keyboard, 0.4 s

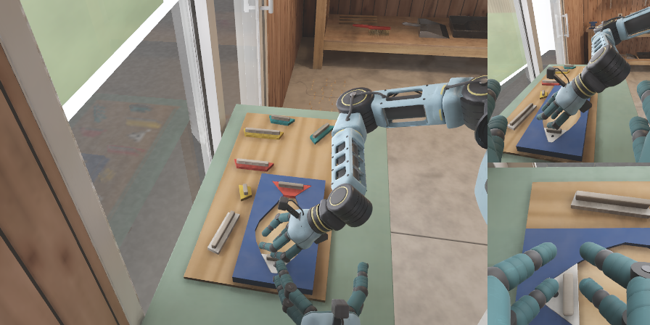R 21 774 611, -70 69 16, 22 0 98, 19, tips 19 -18 131, 19 17 131, -19 17 131, -19 -17 131. L 92 590 394, 0 7 100, 100 8 -1, 112, tips 19 66 131, 19 -66 131, -19 -66 131, -19 66 131. Base. Camera 866, -4 65 76, 100 5 0

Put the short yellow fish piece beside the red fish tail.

R> a21 r4 w79 k1 e23 l2 z13 thumb 0 -2 0 index 0 1 0 middle 0 2 0 ring 0 -2 0
